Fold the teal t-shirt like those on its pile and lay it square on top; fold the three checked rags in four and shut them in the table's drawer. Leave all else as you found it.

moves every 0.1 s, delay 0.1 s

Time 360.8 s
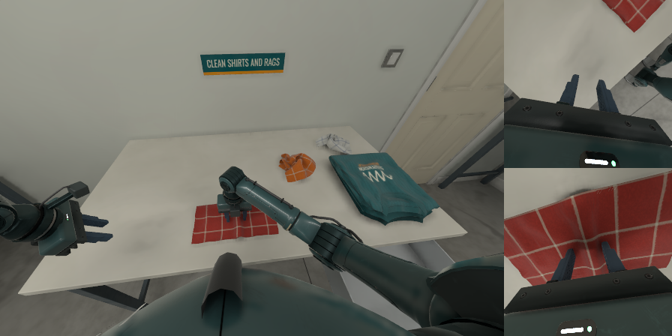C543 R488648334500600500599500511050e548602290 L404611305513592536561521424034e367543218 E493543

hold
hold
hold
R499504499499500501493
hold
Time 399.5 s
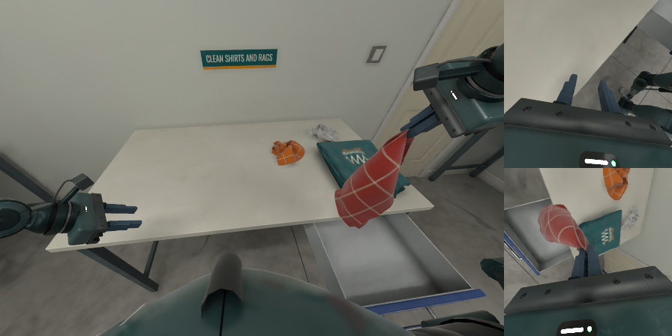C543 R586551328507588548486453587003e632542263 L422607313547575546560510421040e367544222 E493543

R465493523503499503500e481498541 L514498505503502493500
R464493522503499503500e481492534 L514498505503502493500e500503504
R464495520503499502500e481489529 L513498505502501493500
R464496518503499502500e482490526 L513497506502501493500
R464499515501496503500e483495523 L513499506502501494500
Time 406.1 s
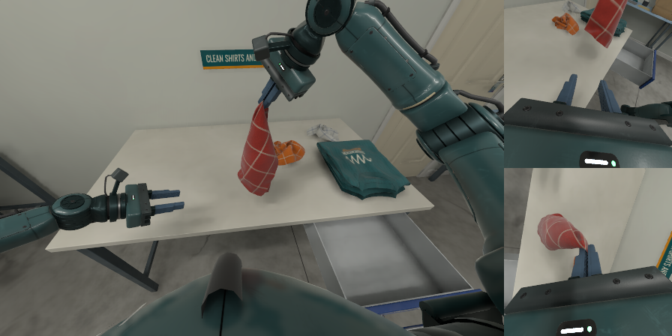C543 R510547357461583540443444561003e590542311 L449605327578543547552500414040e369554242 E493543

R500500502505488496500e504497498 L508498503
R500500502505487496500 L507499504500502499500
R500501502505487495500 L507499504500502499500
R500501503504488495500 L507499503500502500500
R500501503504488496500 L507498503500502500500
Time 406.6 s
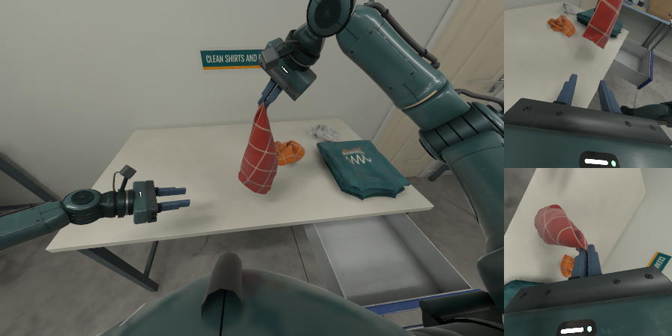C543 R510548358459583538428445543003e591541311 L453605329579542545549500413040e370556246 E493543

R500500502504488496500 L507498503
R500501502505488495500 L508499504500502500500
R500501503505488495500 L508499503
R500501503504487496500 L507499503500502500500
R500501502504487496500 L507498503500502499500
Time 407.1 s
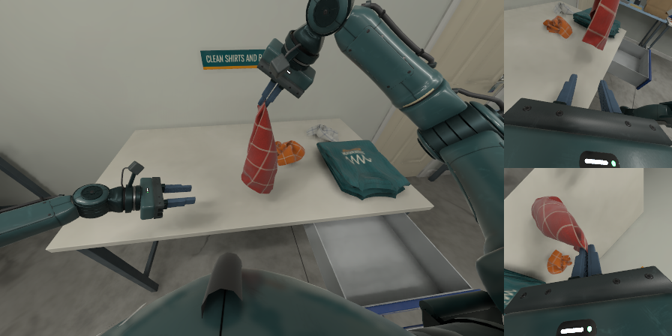C543 R510548359458584535416450521003e590541311 L457604330581542542546500411040e371556250 E493543

R500501502505488496500 L507498504
R500501503505488495500 L507499504500502500500
R500501503504488495500 L507499503501502500500
R500500503504488495500 L507499503501502500500
R501500502505488496500 L508499503500502500500
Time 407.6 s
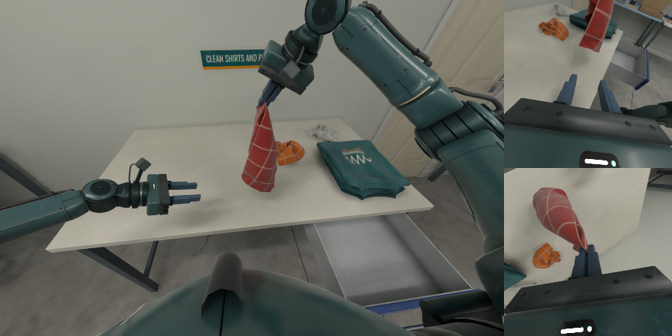C543 R510549361458585532410457495003e589541312 L461603332582541539543500410040e373557253 E493543

R501500502505487496500 L508498504500502500500
R501501503504488496500 L507499503
R500501503504488495500 L507499503500502499500
R500501502504488495500 L506499503
R500500502504489496500 L506499503500501500500
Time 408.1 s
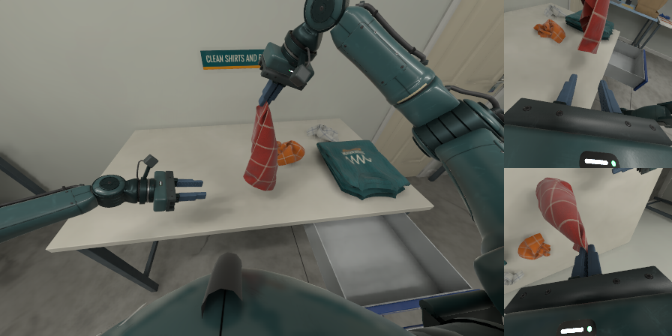C543 R510549362458586529411466471003e588541312 L465603334584540536540500408040e374558257 E493543

R500500502503492497500 L505499502500501500500
R500500501502494498500 L504499502
R500501501
R500500500501499500500
R500500500 L500500500
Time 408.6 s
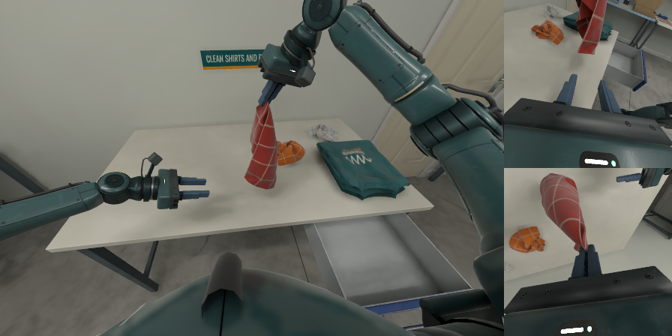C543 R510550363458587527413471459003e587540313 L467602335585540535538500408040e375559259 E493543

hold
hold
hold
hold
hold
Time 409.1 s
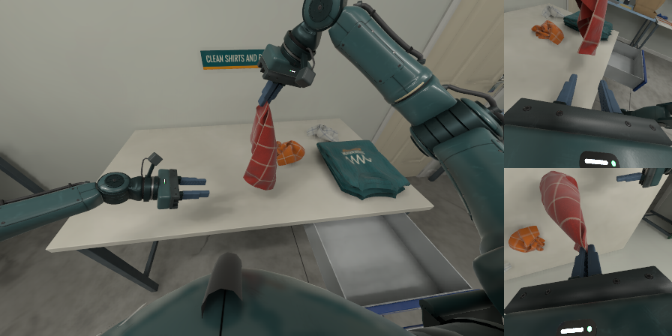C543 R510550363458586528413471459003e587540313 L467602335585540535539500408040e375559259 E493543

hold
hold
hold
hold
hold
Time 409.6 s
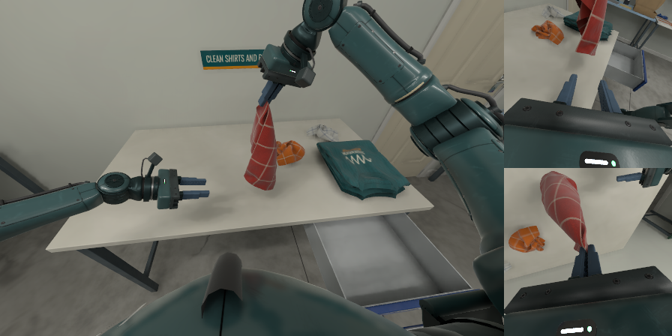C543 R510550363458587528413471459003e587540313 L467602335585540535539500408040e375559259 E493543

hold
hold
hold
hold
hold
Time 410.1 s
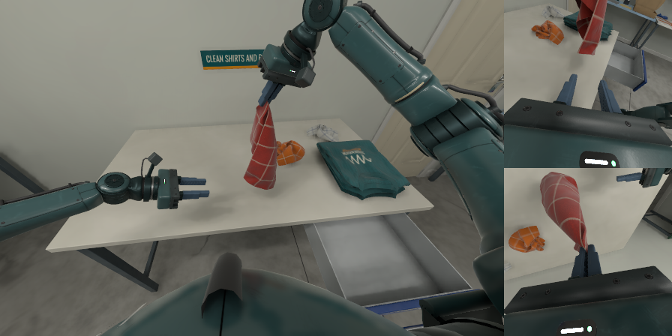C543 R510550363458586528413471459003e587540313 L467602335585540535539500408040e375559259 E493543

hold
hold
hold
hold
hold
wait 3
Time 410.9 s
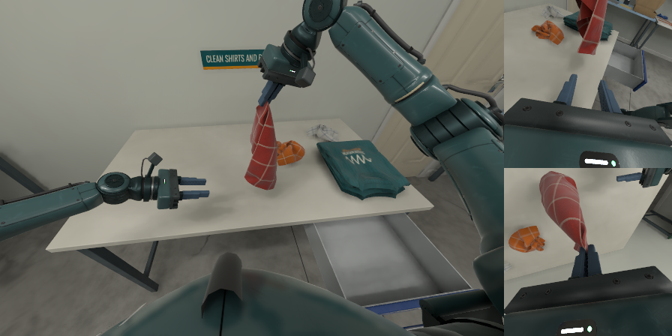C543 R510550363458586528413471459003e587540313 L467602335585540535539500408040e375559259 E493543

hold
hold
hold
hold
L502501506500503499503
L504502513500506498505
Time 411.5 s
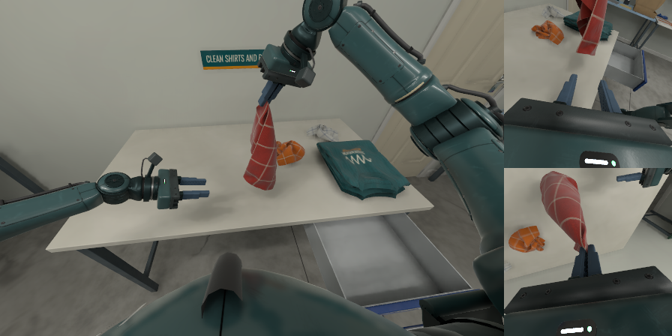C543 R510550363458586528413471459003e587540313 L467602335585540535538500408040e375559259 E493543

L507503520500509497500
L509504524501510497503e521523524
L511505526501512496500e527528526
L512506525501513495500e532525529
L514505523501513495500e535520530
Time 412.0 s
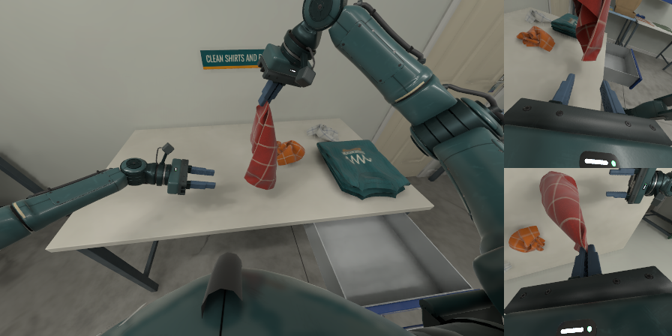C543 R510549363458587528413471459003e587540313 L471604347592534518520499402048e385568270 E493543

L515504520501513496505e538517530
L516505517500513496500e542515529
L516505514500513496503e545511528
L517506509501513496500
L517505506501512496500
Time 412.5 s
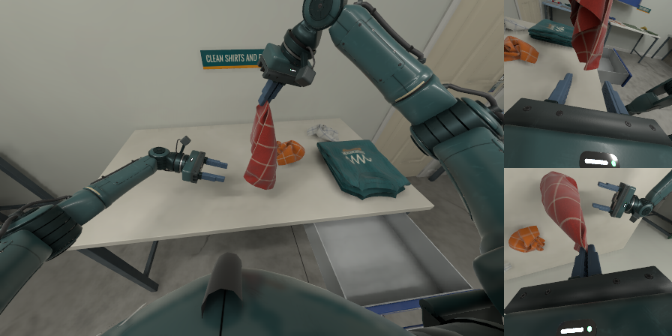C543 R510549363458587528413471459003e587540313 L480607356596526495495499400056e406577286 E493543

L517504502500511496500
L517504500500508497500
L520505498500504499500
L522506497
L523506496500500500500
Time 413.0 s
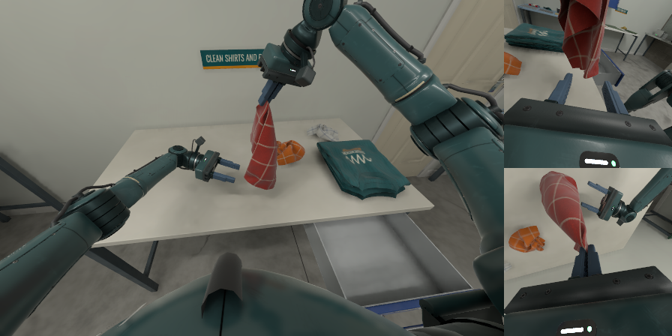C543 R510549363458587528413471459003e587540313 L489609356596521481480500402056e426576295 E493543

L522505496
L519503495
L514502495
L507501498
hold
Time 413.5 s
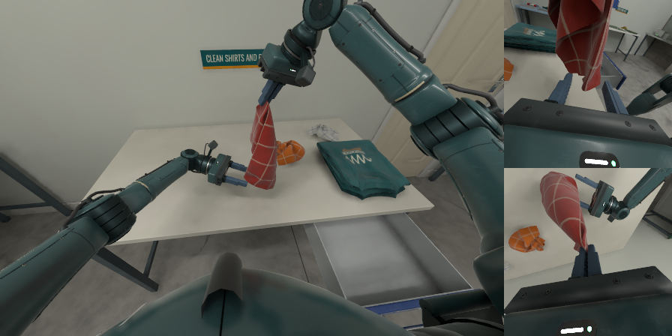C543 R510549363458586528413471459003e587540313 L500611353596521481480500402056e428579294 E493543

hold
hold
hold
hold
hold
L500500500500500500487
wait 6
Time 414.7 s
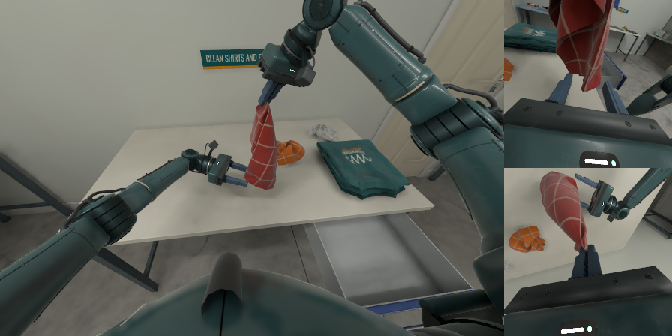C543 R510549363458586528413471459003e587540313 L500611353596521481480500402053e429579294 E493543

hold
L500501501500500500485
hold
hold
hold
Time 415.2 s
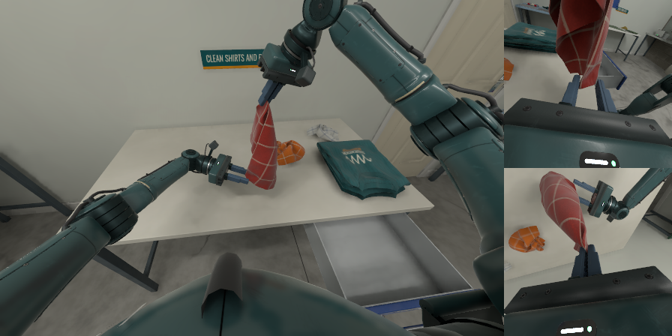C543 R510549363458586528413471459003e587540313 L500611354596521481480500402028e429579294 E493543

hold
hold
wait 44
L500500501500500500490
L501500501500500500490
L501499501500500500490
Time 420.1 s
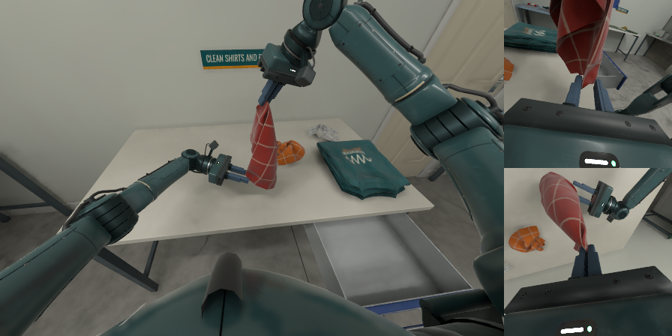C543 R510549363458587528413471459003e587540313 L500611354596521481480500402023e429579294 E493543

hold
hold
hold
hold
hold
